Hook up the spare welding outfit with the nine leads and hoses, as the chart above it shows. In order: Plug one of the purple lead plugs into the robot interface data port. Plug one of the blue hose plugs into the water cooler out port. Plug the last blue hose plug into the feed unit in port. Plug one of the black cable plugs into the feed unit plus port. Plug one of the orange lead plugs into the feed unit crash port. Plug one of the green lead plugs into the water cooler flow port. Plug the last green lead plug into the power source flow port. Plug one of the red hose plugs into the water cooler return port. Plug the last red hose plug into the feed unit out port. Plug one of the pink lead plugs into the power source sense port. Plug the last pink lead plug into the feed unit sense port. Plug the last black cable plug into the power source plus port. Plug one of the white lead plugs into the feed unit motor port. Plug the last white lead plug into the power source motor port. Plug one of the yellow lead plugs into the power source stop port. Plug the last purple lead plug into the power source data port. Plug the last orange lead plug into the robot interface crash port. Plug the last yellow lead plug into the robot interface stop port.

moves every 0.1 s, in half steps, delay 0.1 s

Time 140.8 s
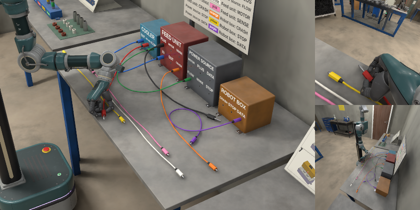C534 R448746587527591469421502439010t517528606i518563607m506544574r490540566l479539559e373704629

Rt502521489i504481488m500500497l501500497
Rt503522490i504480488m500500497r500500497l501500497
Rt504522489m500500497r500500497
Ri504479487m500500497l500500498
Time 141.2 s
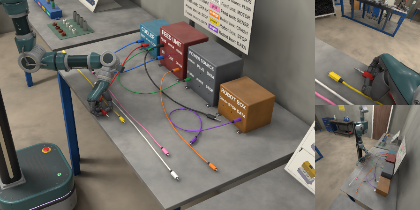C534 R448746588527591469421502439004t517533605i519560607m507544569r490540562l480539555e373704629

Ri504478485m500500497r500500497l500500498
Rm500500497l500500498
hold
Rm500500497r500501498l500501498
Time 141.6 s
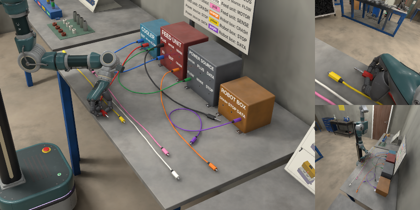C534 R448746588527591469421502439003t517534605i519560608m507544566r491540559l479539553e373704629

hold
hold
Rm500501499r499501499l500501499
hold
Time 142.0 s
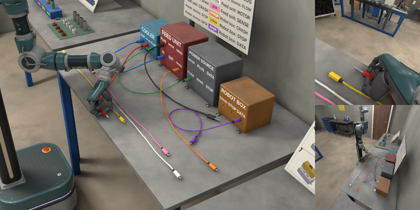C534 R448746588527591469421502439003t517534605i519560608m507544563r491541557l479540552e373704629

hold
R498498499i505477483r500501499l500501500
R498486499
R499472502
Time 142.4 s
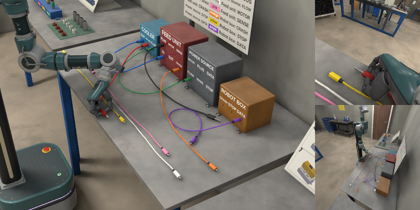C534 R448745587527591469421502439004t517534605i518560608m507545563r490542556l478542551e373704629

R508452515501490498500
R519436533501478498500
R531434556501466498500e502500494
R542442574503458499500e506500495
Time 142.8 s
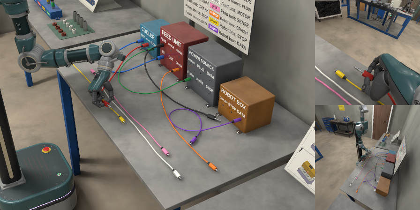C534 R451735592531591472428503431004t517534605i518560608m507545563r490542556l478542551e373704630

R548460582503454497500e508500500
R548476582503452497500e508498502
R546488580503452497500e506498500
R545494577503452499500e509498499
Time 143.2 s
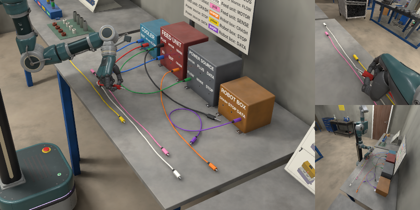C534 R464727612540591488459506409004t517534605i518560608m507545563r490542556l478542551e374704629

R545498577504452499500e511500497
R543498576505452497500e514498496
R543496576505452497500e516498495
R545496577504454499500e523496495
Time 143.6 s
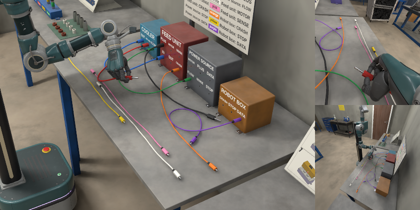C534 R473727626542591502489508401004t517534605i518560608m507545563r490542556l478542551e376704629

R547498578504454499500
R547502578503452499500
R548504582503452499500
R551508585504454501500
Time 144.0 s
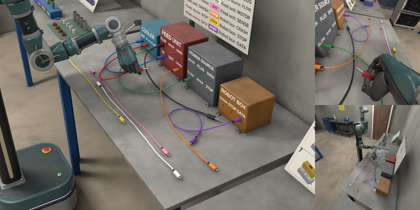C534 R483727644539590518524509403004t517534605i518560608m507545563r490542556l478542551e382703629

R554518582504456501500
R555530572504462501500
R543534549503476499500t503522487i505476484r500501499
R528528525503490499500t504523486
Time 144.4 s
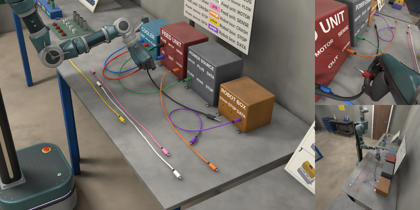C534 R496733661530590531552511415004t517534605i518560608m507545563r490542556l478542551e393700631

R512516508
R502506501i505475482
hold
hold
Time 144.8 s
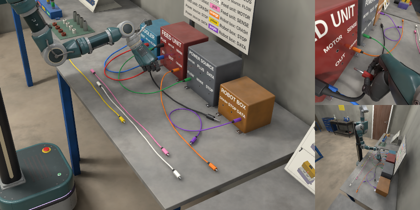C534 R498735662530590532553512416004t517534606i519560608m507545563r490543556l478542551e394699632

R497498501
R501498503498500499500
R514500509494498505500
R529500515493496510500
R534500519492496512500
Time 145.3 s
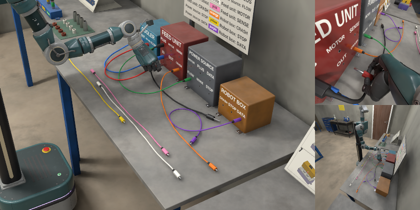C534 R501736664526592529553511416004t516534606i519560608m507545563r490543556l478542551e399697634

R527500515493496510500
R512498508
R501496503
hold
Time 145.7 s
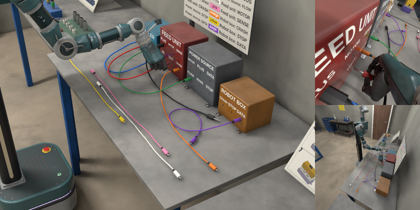C534 R505736665521594527554511417004t516534606i519560608m507545563r490543556l478542551e404695637

R497498501
R499500502
R506498506
R512496510
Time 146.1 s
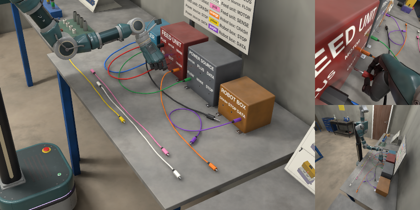C534 R506736666521594527554511417004t516534606i519560608m507545563r490543556l478542551e405694638

R513498511
R513498511
R508496507
hold
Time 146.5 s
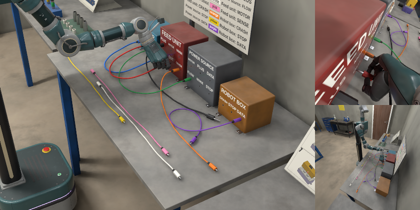C534 R509736668521594527554511417004t516534606i519560608m507545563r490543556l478542551e408692640

R499496502500500500500
hold
hold
R501496504500502500500
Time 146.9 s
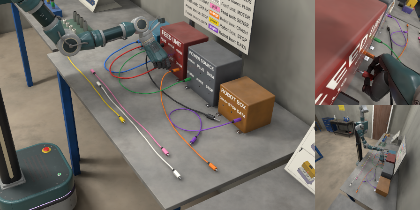C534 R509736668521594527554512417004t516534606i519560608m507545563r490543556l478542551e408692640

R505494506500504500500
R506494508
R508494509500502500500
R507494511
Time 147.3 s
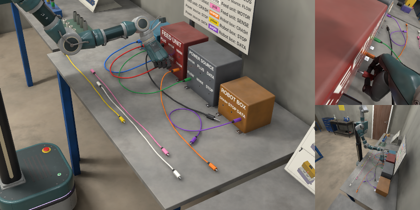C534 R509735668521594526552512416004t515534606i518560609m507545563r490543556l478542551e409692641

R507496511
R505498510501502498500
R506498508
R510498509
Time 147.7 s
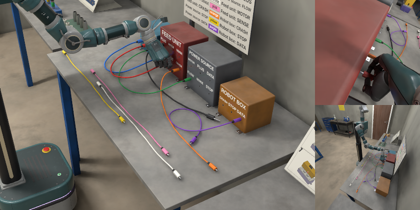C534 R511735669522594526551512415003t515534606i518560609m507545563r490543556l478542551e411690643

R512496510500500500500
R513494512
R513494512
R512494514501500498500
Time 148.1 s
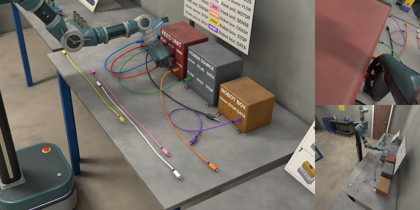C534 R512735669521594526550512414003t514534605i518560609m507545563r490543556l478542551e412689644

R514494517
R514496517
R510498514
R507496511
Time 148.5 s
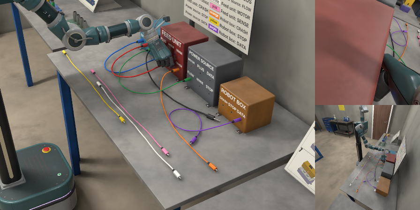C534 R514735671522594526550512414003t514534605i518560609m507545563r490543556l478542551e413688645

R509496511
hold
R512496510
R511496512
R511496512501500496500
